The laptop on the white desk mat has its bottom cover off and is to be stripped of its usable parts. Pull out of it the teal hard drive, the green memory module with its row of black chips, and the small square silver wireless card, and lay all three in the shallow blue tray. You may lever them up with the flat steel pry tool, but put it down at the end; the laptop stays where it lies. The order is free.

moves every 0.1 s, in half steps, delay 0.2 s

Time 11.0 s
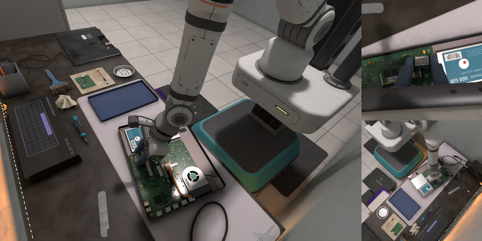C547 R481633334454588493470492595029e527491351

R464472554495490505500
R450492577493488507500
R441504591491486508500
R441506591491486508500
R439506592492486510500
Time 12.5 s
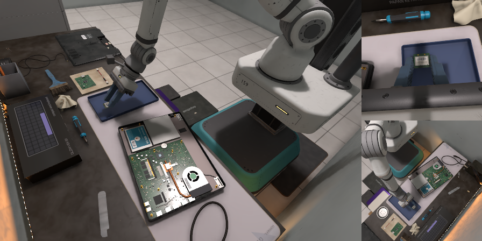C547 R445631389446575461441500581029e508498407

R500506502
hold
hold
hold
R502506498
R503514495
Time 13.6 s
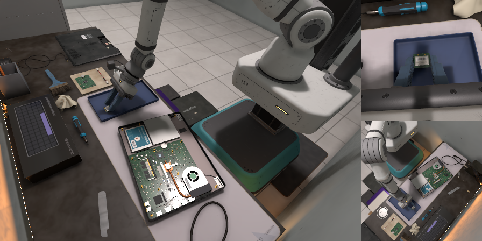C547 R445638389446574461441500581029e505505410

R500500502500500500500
R502500502
hold
hold
hold
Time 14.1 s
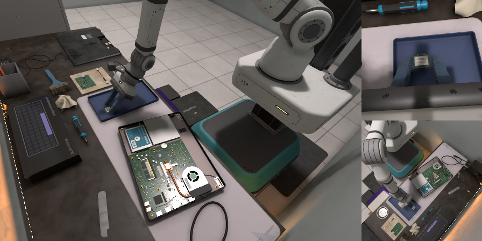C547 R445638389446574460441500581036e504505410

R500478500500500500537
R502456498
R509430486
R525426471502502498500
R544448442501504496500
R562478420503506495500
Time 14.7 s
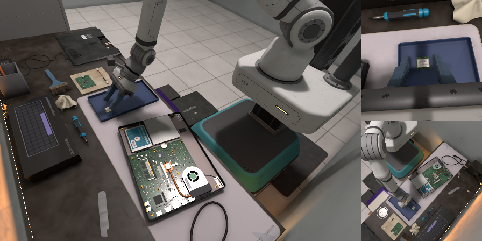C547 R445631388446574460441500581048e507499409

R571498406503506495500
R571498404503508495500
R571500406503508493500
R573498406503506493500
R573498406503506493500
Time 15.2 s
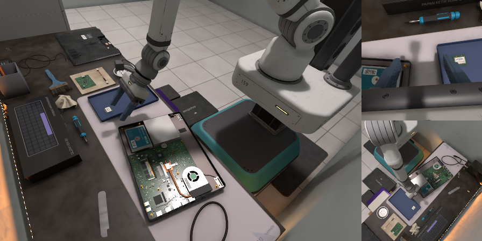C547 R460624369447577465445500584073e514488392

R573498406503506495500
R571498406503508495500
R572498408503506493500
R566500413503506493500
R560500423503506495500
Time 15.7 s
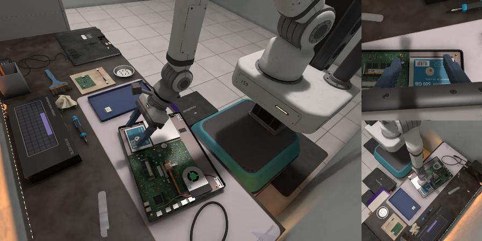C547 R478624345449581471451500587073e523484369

R547498440501504496500
R533498459
R515498481500502498500
hold
R500498500500500500500
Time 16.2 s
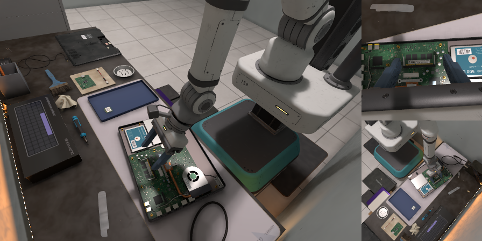C547 R491624328451584475455500589073e533483353

hold
hold
hold
R487514494
R473530487
R464540483
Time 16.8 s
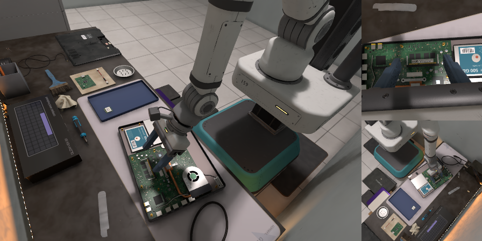C547 R491624327451584475455500589073e534483352

R466540482
R475534489
R489526494
R498520498
R500518500
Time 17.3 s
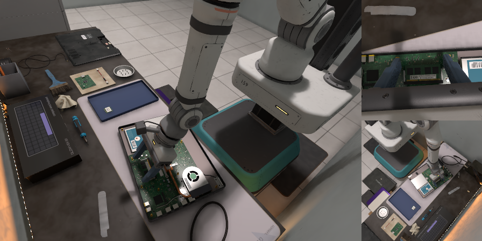C547 R483633323452584476455500589073e528492349

R500512500
R500504502
R502500502500500500484
hold
hold
hold
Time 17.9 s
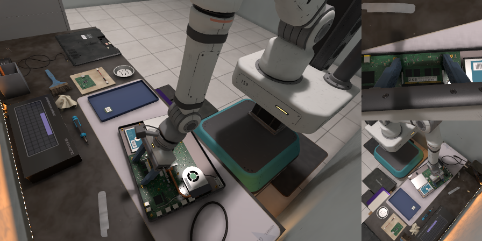C547 R483636323451584475455500589072e527495348

hold
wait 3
R500500500502500502500
R500498500505500503500
R500496500
R500494500
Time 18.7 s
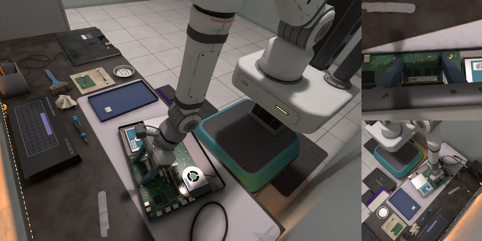C547 R483636323451584476455500589066e527495348

R500496500
R500492500
hold
hold
hold
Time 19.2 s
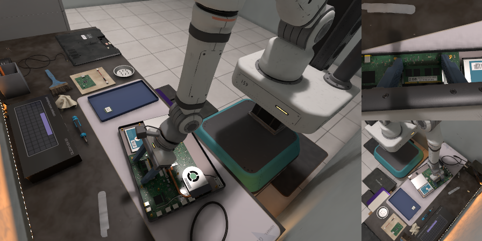C547 R483635323450584477455497589066e528494347

R502486500
R500472502
R495458515
R486458533500498500500
R471472561500496500500
R460492585500494500500
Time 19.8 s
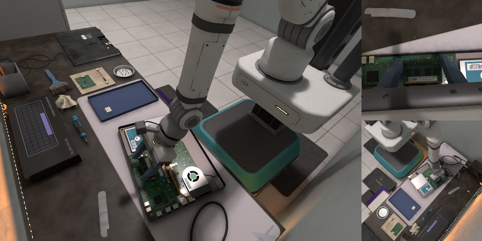C547 R483630324450584477455497589066e529490350

R453504601500492498500
R451506603498492498500
R451504603498492500500
R451504603500494500500
R451504603500494500500
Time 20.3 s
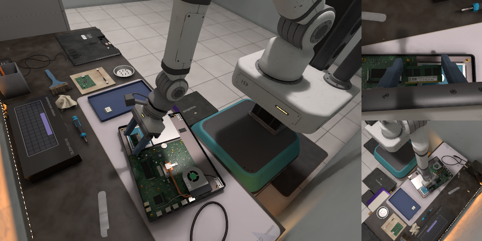C547 R473627344452584474450499586066e521487368

R451504603500492500500
R453506603500492500500
R453504601500492500500
R453504601500492500500
R451504602500492500500
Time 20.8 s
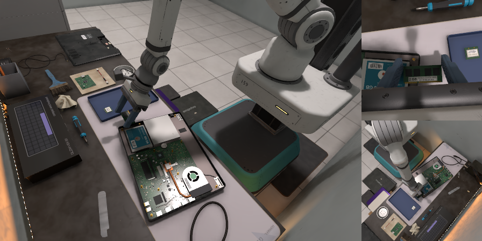C547 R461629370455584470444499583066e513489391

R456508594500494500500
R463516581500494500500
R477524549
R488528523
R497518505
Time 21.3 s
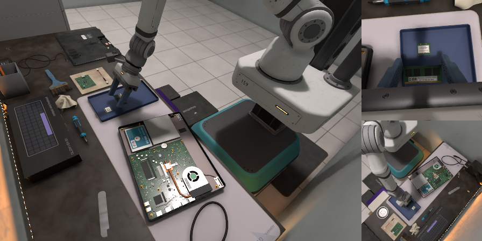C547 R450631394457584467439500579066e510495410

hold
hold
hold
R502500500
R502504500
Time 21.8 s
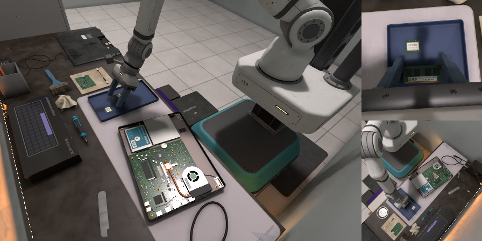C547 R448635397457584466439500579066e508499412

R502510500
R500514500500498500500
R500516502
R500514502
R502510502
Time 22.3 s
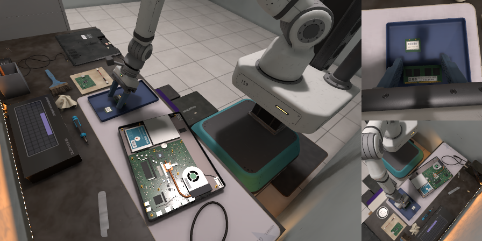C547 R448637396457584466438500578066e507500412

R500504500500500500510
R500500500500500500507
hold
hold
hold
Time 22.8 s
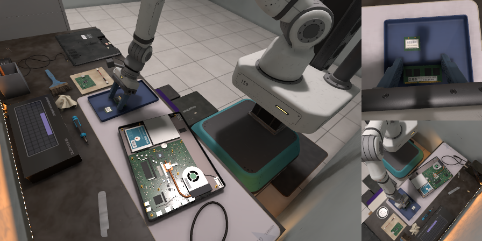C547 R448639397458584466438500578071e506502412

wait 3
R502482500500500500531
R502462500
R505436495
R518428486500502500500
R540444466500506500500
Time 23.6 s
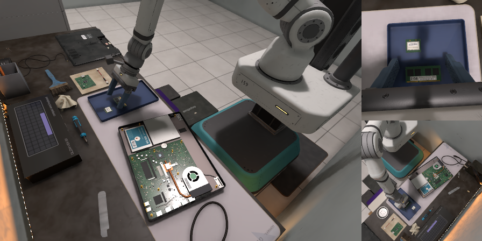C547 R449634396458584466438500578085e508499412

R562472445500510500500
R576492432500512500500
R580496429498512500500
R580498429498512500500
R578498431500512500500
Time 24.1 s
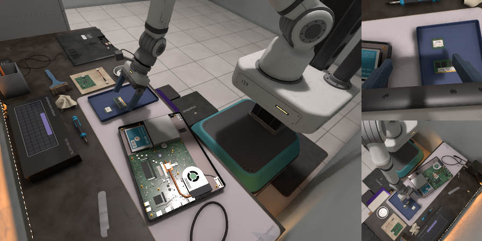C547 R461624385455584469444500583104e515486404

R578498431500512500500
R578498431500512500500
R571498437498512500500
R562498445498510500500
R545498460500508500500
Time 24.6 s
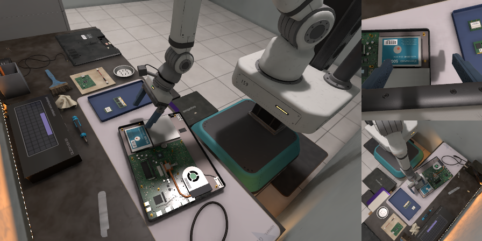C547 R481624367452584474453500588104e519482387

R531498473
R516498487
R507500495498500498500
hold
hold
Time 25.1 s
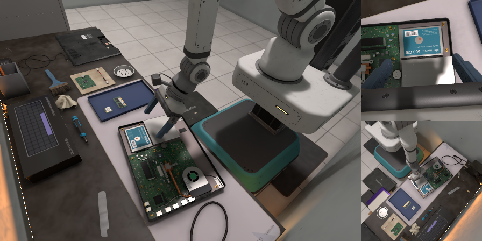C547 R490624359451584477457500590104e523481375

hold
R491514496
R482530491
R478542490
R480540490
R486532493500500502500
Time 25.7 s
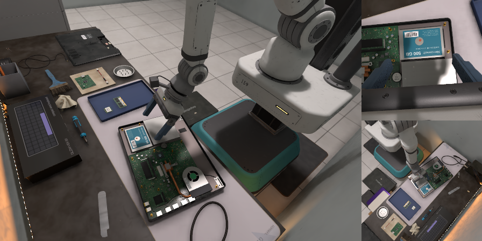C547 R488627358451584476457501590104e521484374

R493524497
R498520500
R500518502
hold
hold
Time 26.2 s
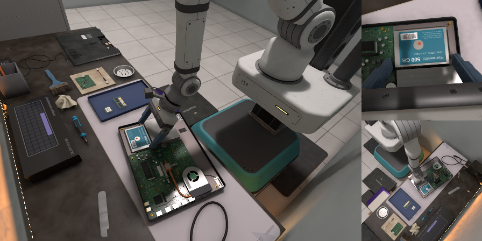C547 R484635357450584476457500590104e516492372

R502502500500500498485
hold
hold
R502502500
hold
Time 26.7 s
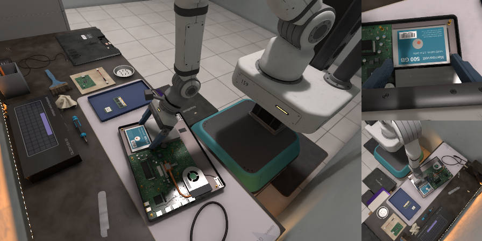C547 R485636357450584477457500590099e515493371

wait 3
R502502500499500494500
R502502500500500490500
R502500500499500486500
R502500502499498484500
R502498502497498484500
R502498502495498485500
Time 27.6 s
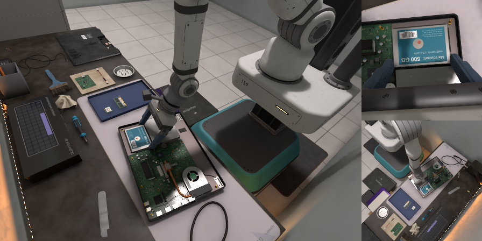C547 R485636357454586478457500590099e516492371

hold
hold
hold
R502490500
R500476502
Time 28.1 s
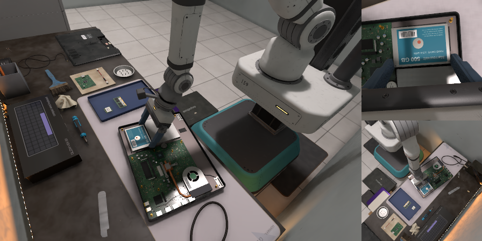C547 R485635357461589477457504590099e517490374

R497458517500498500500
R495452536
R487466568500494502500
R480488596500490502500
R476502613502490502500
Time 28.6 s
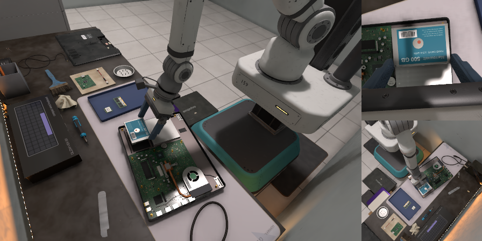C547 R484627362462589477456505589099e520483378

R474504615503490504500
R476502613503490504500
R476502615501490504500
R476502615503490504500
R476504613503490504500
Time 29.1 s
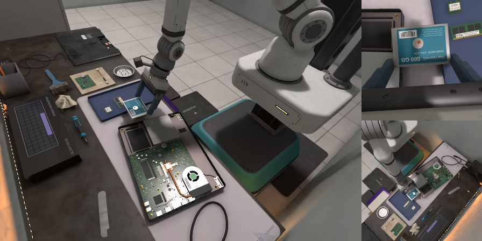C547 R478628389463589474447503585099e517483401

R476506605503492504500
R479512590502492502500
R487520558
R495528527500498502500
R500520508
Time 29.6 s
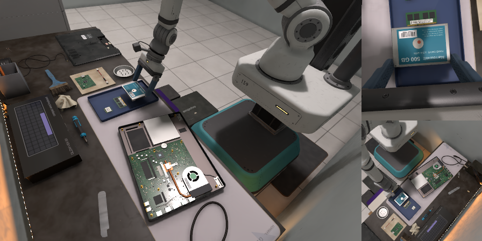C547 R472630415463589472440500580099e517487423

R500508502
R500498500500500500500
hold
hold
hold
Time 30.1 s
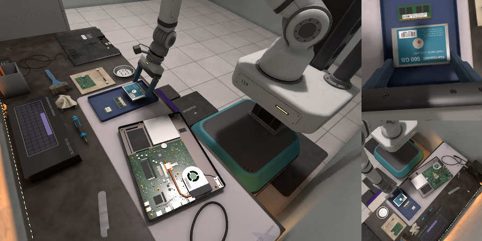C547 R472633417463588472440500580099e516491426

R500508500
R502516500
R502522500
R502520500
R500514500
R500506500500500500510
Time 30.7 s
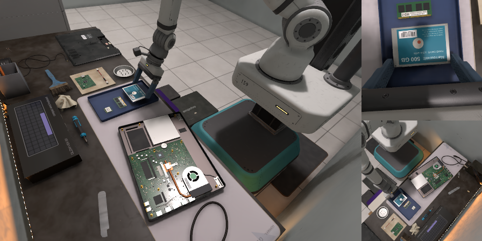C547 R472636416463589472440500580099e514493427

R500502500500500500507
hold
hold
hold
hold
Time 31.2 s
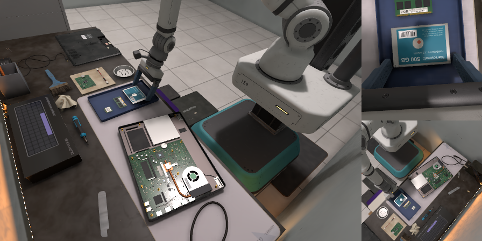C547 R472638416463589472440500580106e513495427

hold
R502478502500500500504
R502454502
R510424508
R519410515
R529404523
R533414524
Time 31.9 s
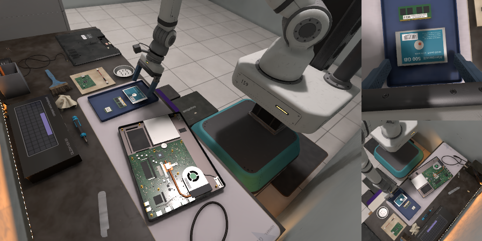C547 R473630417463589472440500580110e517488426

R529436521
R519456513
R509478506
hold
hold
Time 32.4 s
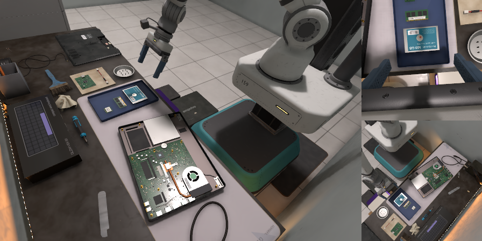C547 R479611422463589472440500580110e532472426

hold
hold
hold
hold
hold
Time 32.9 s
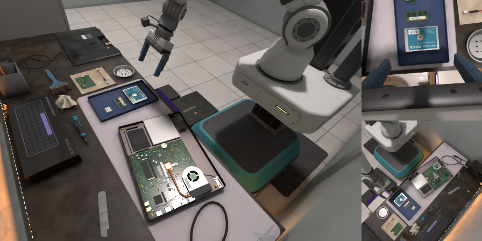C547 R479611422463589472440500580110e533471426

hold
hold
hold
hold
hold
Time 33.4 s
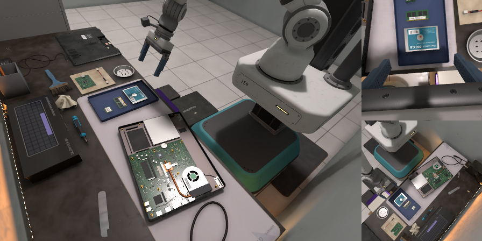C547 R479611422463589472440500580110e533471426

done
